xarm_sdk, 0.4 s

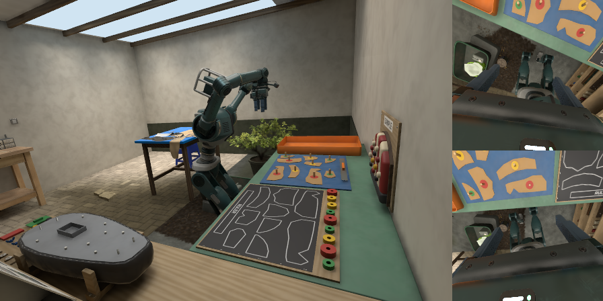R 403 -111 427, 0 0 -100, 0 -100 0, 110. L 318 153 409, 0 0 -100, 0 -100 0, 110. Base. Camera 597 -1542 559, -30 92 -25, 95 28 -10
right.set_servo_cartesian([402.5, -111.2, 427.5, -180.0, 0.1, -0.1])
right.set_gripper_position(850)
left.set_servo_cartesian([318.4, 152.9, 408.8, 180.0, 0.1, 0.0])
left.set_gripper_position(850)
base.move(0.0, 0.0, 0.0)

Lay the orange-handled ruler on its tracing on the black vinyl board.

right.set_servo_cartesian([401.4, -111.3, 428.0, -179.9, 0.0, -0.1])
left.set_servo_cartesian([317.3, 152.8, 409.3, 180.0, 0.0, 0.0])
base.move(100.1, 5.1, 5.8)
